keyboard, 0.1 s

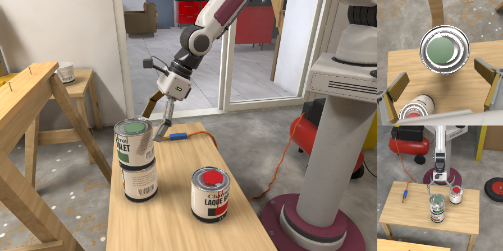R -113 347 647, -48 86 -17, -33 0 94, 144. Camera 1092, 0 46 89, 100 0 0

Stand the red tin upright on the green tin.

> d21 f5 s6 q1
